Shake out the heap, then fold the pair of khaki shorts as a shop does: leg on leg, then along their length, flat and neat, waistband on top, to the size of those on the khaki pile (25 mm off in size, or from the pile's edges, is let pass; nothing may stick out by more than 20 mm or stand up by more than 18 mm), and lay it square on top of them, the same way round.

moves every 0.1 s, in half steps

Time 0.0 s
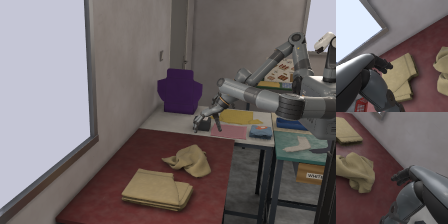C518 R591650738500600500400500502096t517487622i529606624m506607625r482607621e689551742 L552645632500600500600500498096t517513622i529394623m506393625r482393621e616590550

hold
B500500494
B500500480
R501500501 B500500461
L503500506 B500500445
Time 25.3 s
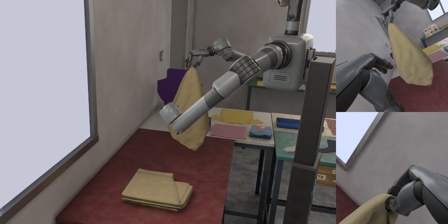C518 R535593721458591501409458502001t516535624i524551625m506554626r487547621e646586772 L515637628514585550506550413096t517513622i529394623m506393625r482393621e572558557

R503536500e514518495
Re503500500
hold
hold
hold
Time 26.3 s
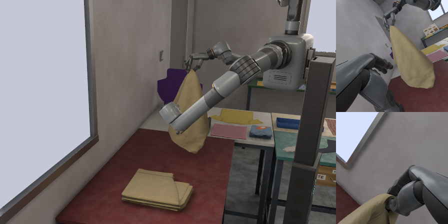C518 R535594720458591501409458502001t516535624i524551625m506554626r487547621e647588771 L515637628514585550506550413096t517513622i529394623m506393625r482393621e572558557

hold
hold
hold
hold
hold
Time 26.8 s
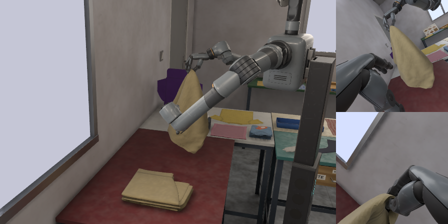C518 R535594720458591501409458502001t516535624i524551625m506554626r487547621e647588771 L515637628514585550506550413096t517513622i529394623m506393625r482393621e572558557

hold
hold
hold
hold
hold
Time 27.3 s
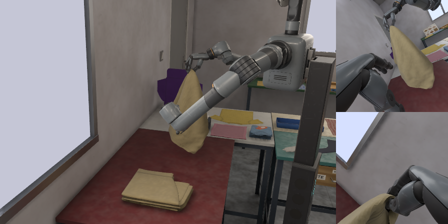C518 R535594720458591501409458502001t516535624i524551625m506554626r487547621e647588771 L515637628514585550506550413096t517513622i529394623m506393625r482393621e572558557

hold
hold
hold
hold
hold
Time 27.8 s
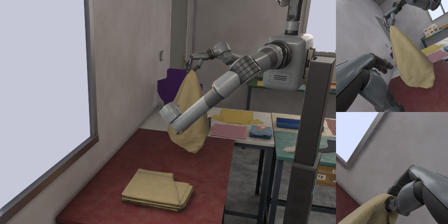C518 R535594720458591501409458502001t516535624i524551625m506554626r487547621e647588771 L515637628514585550506550413096t517513622i529394623m506393625r482393621e572558557

hold
hold
hold
hold
hold
hold
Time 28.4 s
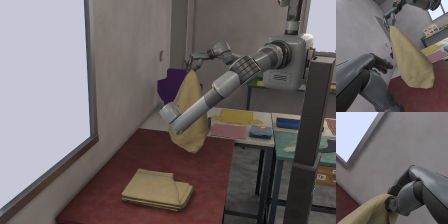C518 R535594720458591501409458502001t516535624i524551625m506554626r487547621e647588771 L515637628514585550506550413096t517513622i529394623m506393625r482393621e572558557

hold
hold
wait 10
R507500504500516500500
R517502509501530501500
R520502509501536501500
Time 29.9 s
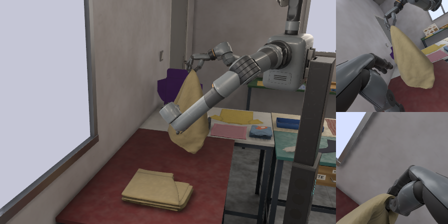C518 R537595722458590508411457515001t516535624i524551625m506554626r487547621e647591769 L515637628514585550506550413096t517513622i529394623m506393625r482393621e572558557

R520502509501536501500
R518502510503536503500
R518502510503536503500
R518502510501536501500
R518502510501536501500
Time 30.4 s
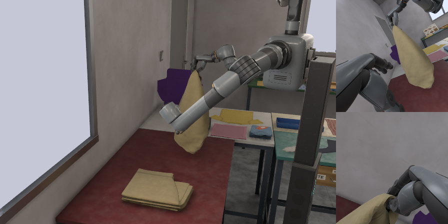C518 R542595725461589523422455543001t515535624i524551625m506554626r487547621e642596763 L515637628514585550506550413096t517513622i529394623m506393625r482393621e572558557

R517500509501536501500e472506480
R517502509501534501500
R518502510501536501500
R517502509501536501500
R515500510503536500500
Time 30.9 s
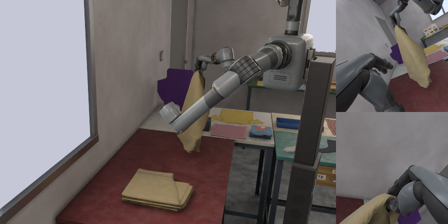C518 R547596728469588536442452566001t514535624i524551625m506554626r487547621e635599756 L515637628514585550506550413096t517513622i529394623m506393625r482393621e572558557

R515500510501534501500e480522456
R515502510501534501500e500564408
R518504510501536501500e509576383
R521506510503536500500e506556388
R518504510504534501500e503536408
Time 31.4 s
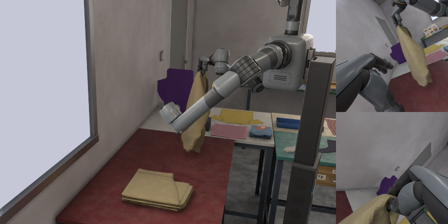C518 R552597731481587545467451581001t514535624i524550625m506555626r487547621e634612733 L515637628514585550506550413096t517513622i529394623m506393625r482393621e572558557

R510502507503522500500m500486493e501516446
hold
hold
hold
hold
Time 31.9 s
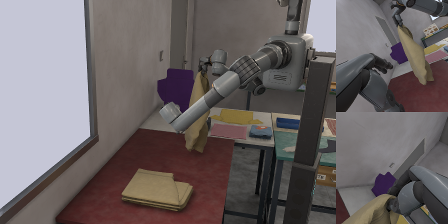C518 R552597733484587547472450582001t514535624i524550625m506555626r487548621e634614727 L515637628514585550506550413096t517513622i529394623m506393625r482393621e572558557

hold
hold
R501498499
hold
hold
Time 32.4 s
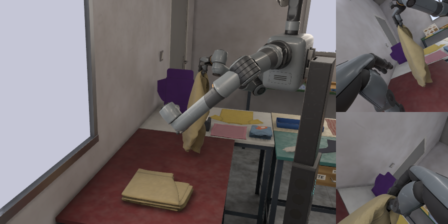C518 R552597732484587547472450582001t514535624i524550625m506555626r487548621e634614727 L515637628514585550506550413096t517513622i529394623m506393625r482393621e572558557

hold
hold
hold
hold
hold
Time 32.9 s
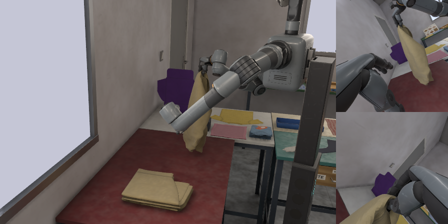C518 R552597732484587547472450582001t514535624i524550625m506555626r487548621e634614727 L515637628514585550506550413096t517513622i529394623m506393625r482393621e572558557

hold
hold
hold
hold
hold
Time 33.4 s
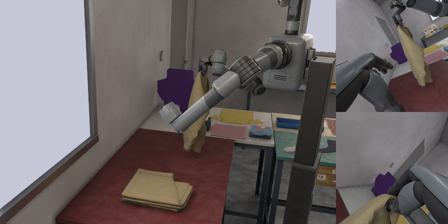C518 R552597732484587547472450582001t514535624i524550625m506555626r487548621e634614727 L515637628514585550506550413096t517513622i529394623m506393625r482393621e572558557

hold
hold
hold
hold
hold
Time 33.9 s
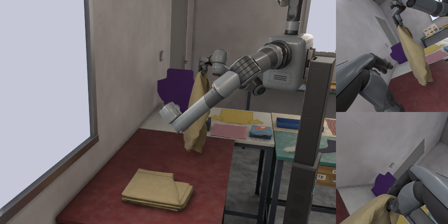C518 R552597732484587547472450582001t514535624i524550625m506555626r487548621e634614727 L515637628514585550506550413096t517513622i529394623m506393625r482393621e572558557

hold
hold
hold
hold
hold
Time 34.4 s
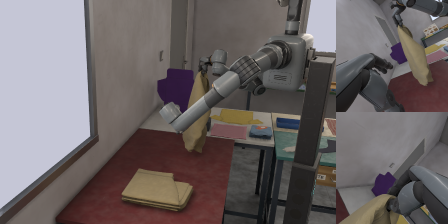C518 R552597732484587547472450582001t514535624i524550625m506555626r487548621e634614727 L515637628514585550506550413096t517513622i529394623m506393625r482393621e572558557

hold
hold
hold
hold
hold
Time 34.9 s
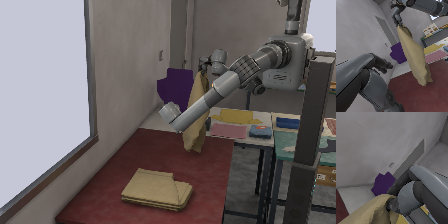C518 R552597732484587547472450582001t514535624i524550625m506555626r487548621e634614727 L515637628514585550506550413096t517513622i529394623m506393625r482393621e572558557

hold
hold
hold
hold
hold
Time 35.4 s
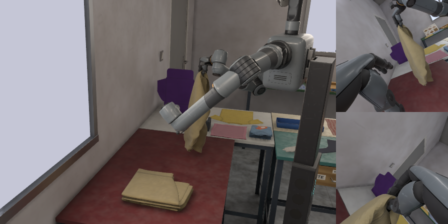C518 R552597732484587547472450582001t514535624i524550625m506555626r487548621e634614727 L515637628514585550506550413096t517513622i529394623m506393625r482393621e572558557

R491498503501500501500 L522510520506492503500
R482498504 L544520543511484506500
R482498504501502501500 L554524550514480506500
R482498504 L554522550515478507500e536522479
R480498505501500501500 L553522549515480507500e541536480
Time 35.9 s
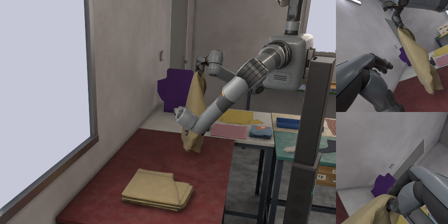C518 R547597733484586549473449582001t513535624i524550625m506555626r487548621e632612726 L526642640501579561517560422096t517513622i529394623m506393625r482393621e578560553

R479498504503500503500 L553524549514480506500
R480498502 L553524549514480506500
R482498504501500501500 L551524548514480506500
R480498505501500501500 L553524549514478506500
R480498505501500501500 L553524549514478506500
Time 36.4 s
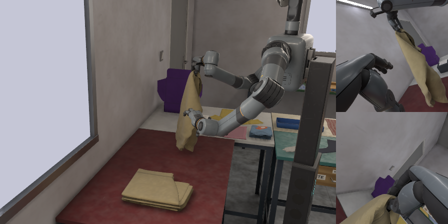C518 R541597735483585550474447581001t513535624i524550625m506555626r487548621e628610726 L540649654484570569528570435096t517513622i529394623m506393625r482393621e594577550

R482498504501500501500 L551522548514480506500
R480498502503502500500 L550522549513480507500
R479498504503502500500 L550522549513480507500
R479498504503500503500 L551524550514480506500
R480498505 L551526550514480506500
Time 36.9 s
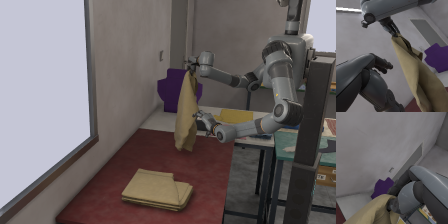C518 R535597736483583553475445580001t513535624i524550625m506555626r487548621e625607725 L553655668466560573534580451096t517513622i529394623m506393625r482393621e618598558

R480498505501500501500 L551524550514480506500
R480498505e484486507 L551524550514480506500
R480498502501500501500e486484511 L553526549514478506500
R479498504503500503500e486486505 L551526548514478506500
R482498504e487488501 L547524546514482506500
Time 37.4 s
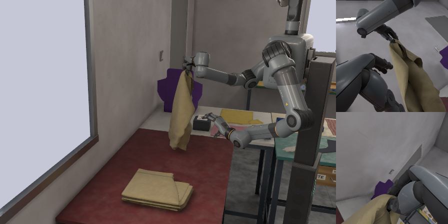C518 R530597737482582554476443579001t513535624i524550625m506555626r487548621e621604726 L567661681449547572537587469096t517513622i529394623m506393625r482393621e638610575

R490498501 L529514530508490503500
R497498500500500500500 L510504510
hold
hold
hold
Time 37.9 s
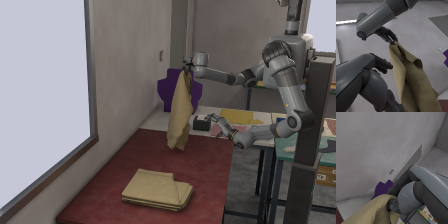C518 R529597738482582554476443579001t513535624i524550625m506555626r487548621e620603727 L569662684446545571538588472096t517513622i529394623m506393625r482393621e641612580

hold
hold
hold
hold
hold
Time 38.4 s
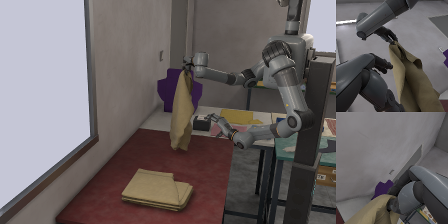C518 R529597738482582554476443579001t513535624i524550625m506555626r487548621e620603727 L569662684447545571538588472096t517513622i529394623m506393625r482393621e641612580

hold
hold
hold
hold
hold
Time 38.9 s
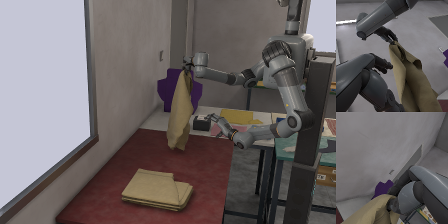C518 R529597738482582554476443579001t513535624i524550625m506555626r487548621e620603727 L569662684447545571538588472096t517513622i529394623m506393625r482393621e641612580

hold
hold
hold
hold
hold
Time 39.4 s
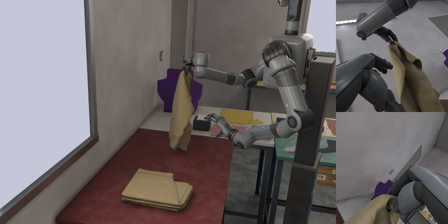C518 R529597738482582554476443579001t513535624i524550625m506555626r487548621e620603727 L569662684447545571538588472096t517513622i529394623m506393625r482393621e641612580

hold
hold
hold
hold
hold
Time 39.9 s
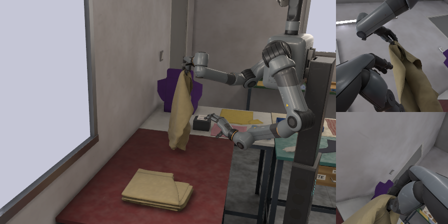C518 R529597738482582554476443579001t513535624i524550625m506555626r487548621e620603727 L569662684447545571538588472096t517513622i529394623m506393625r482393621e641612580

hold
hold
hold
hold
hold
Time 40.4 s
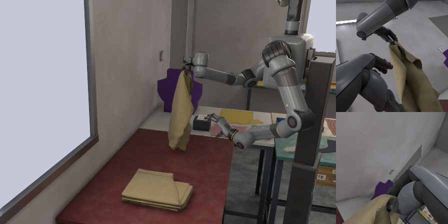C518 R529597738482582554476443579001t513535624i524550625m506555626r487548621e620603727 L569662684447545571538588472096t517513622i529394623m506393625r482393621e641612580

hold
hold
hold
hold
hold
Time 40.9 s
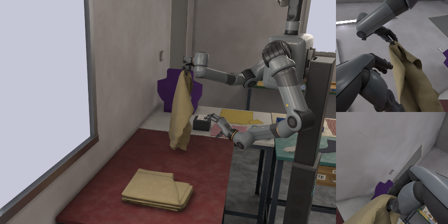C518 R529597738482582554476443579001t513535624i524550625m506555626r487548621e620603727 L569662684447545571538588472096t517513622i529394623m506393625r482393621e641612580

hold
hold
hold
hold
hold
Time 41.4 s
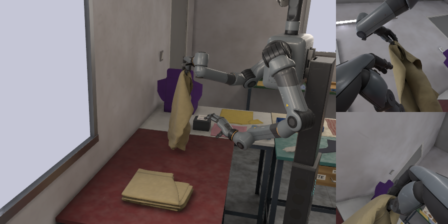C518 R529597738482582554476443579001t513535624i524550625m506555626r487548621e620603727 L569662684447545571538588472096t517513622i529394623m506393625r482393621e641612580

hold
hold
hold
hold
hold
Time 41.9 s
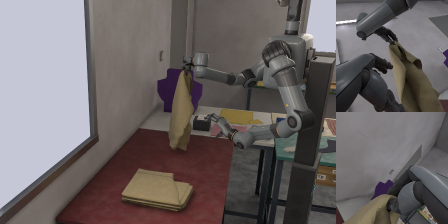C518 R529597738482582554476443579001t513535624i524550625m506555626r487548621e620603727 L569662684447545571538588472096t517513622i529394623m506393625r482393621e641612580

hold
hold
hold
hold
hold
hold
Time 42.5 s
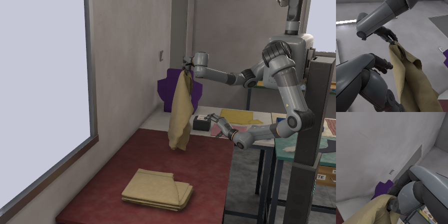C518 R529597738482582554476443579001t513535624i524550625m506555626r487548621e620603727 L569662684447545571538588472096t517513622i529394623m506393625r482393621e641612580

hold
hold
L497492514511496492500t500497501i500503501m500504500r500504500
L494486528523494483500t500491502i499509501m500509500r501510500
L492482535526494481500t500489501i499511501m500512500r501512500
L492482535527494479500t500489501i499512500m500512500r501512500
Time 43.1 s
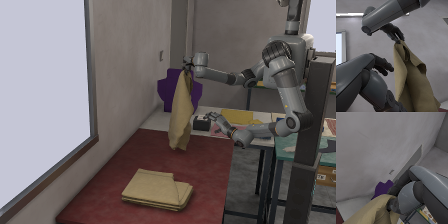C518 R529597738482582554476443579001t513535624i524550625m506555626r487548621e620603727 L568659690449540576549586488082t517503624i528405625m506404625r483404621e641615584

L492482532527492479500t500489500i499511500m500512500r501512500
L492482532529492481500t500489500i499512500m500512500r501512500
L492484532527494482500t500489500i499512500m500512500r501512500e490514524
L494484534526494481500t500490500i500504500m500505500r500505500e481514518
L494482534527494479500t500497500i500504500m500505500r500504500e483512519
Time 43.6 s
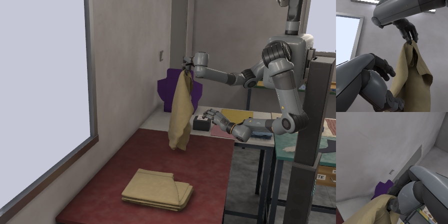C518 R529597738482582554476443579001t513535624i524550625m506555626r487548621e620603727 L566653700450528582565575513052t517487624i527419625m506419625r484420621e640618592

L491482534527494479500t500498500r500502500e481512524
L494484534526494481500t500501500i500501500m500501500e480512522
L494484534526494481500t500494500i500503500m500501500e480514525
L494482534527492479500t500499500i500501500e478512526
L494482534527492479500t500496500i500503500m500502500e477512528
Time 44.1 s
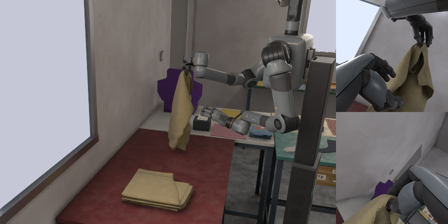C518 R529597738482582554476443579001t513535624i524550625m506555626r487548621e620603727 L564648709449516584576555535046t517485624i526422625m506422625r485421621e634622599

L494484534526494481500t499500500i500499500m500501500e478510529
L492484535526494481500i500499500e477510531
L492482535527494479500t500501500i500499500e475510532
L494484534527494479500e475508532
L494482534527494479500e472508535
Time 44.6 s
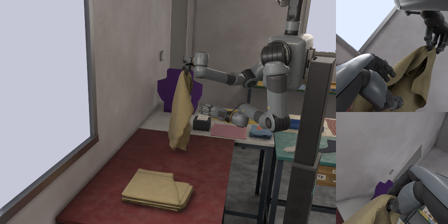C518 R529597738482582554476443579001t513535624i524550625m506555626r487548621e620603727 L561643719446504584581528551046t517485624i526422625m506422625r485421621e628625608

L495484532524494482500e474506533
L497490520514496489500e485504522
L498496507
hold
hold
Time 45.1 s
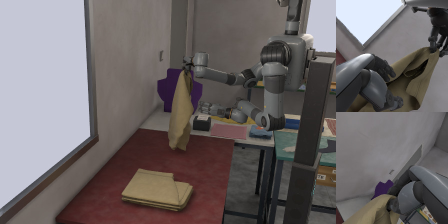C518 R529597738482582554476443579001t513535624i524550625m506555626r487548621e620603727 L561641723444501583582517555046t517485624i526422625m506422625r485421621e624625613

hold
hold
hold
hold
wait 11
L484498515504502496500t500498500i500502500m500502500r500502500e476502509
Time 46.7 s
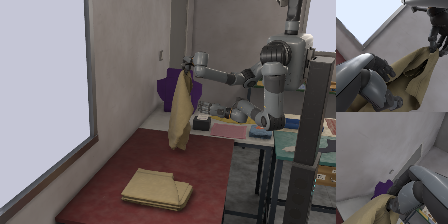C518 R529597738482582554476443579001t513535624i524550625m506555626r487548621e620603727 L561641723444501583582518555046t517485624i526422625m506422625r485421621e624625612

L467496532507506490500t500496500m500501500e454504519
L457494539507506487500t500498500m500501500r500502500e446502522
L455494537509506486500e446500524
L458494537507506487500e456498526
L461494537507506487500e457496528
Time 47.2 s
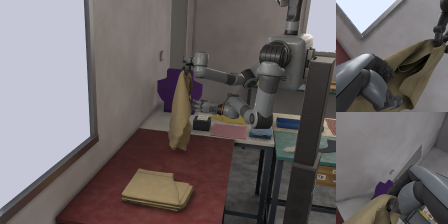C518 R528597738482582554476443579001t513535624i524550625m506555626r487548621e620603727 L550640733449500586586504551042t517482624i526424625m506424625r485424621e611626619

L460494536507506487500e453494526
L463494536509506489500e460492528
L471496536504504493500
L480498536
L485498534
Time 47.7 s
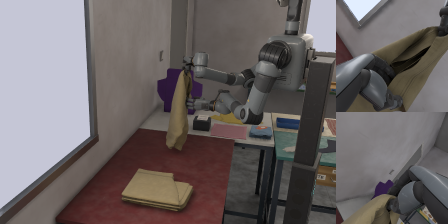C518 R528597738482582554476443579001t513535624i524550625m506555626r487548621e620603727 L541639743452500588588495548042t517482624i526424625m506424625r485424621e602624628

L488496531
L494496520
hold
hold
hold
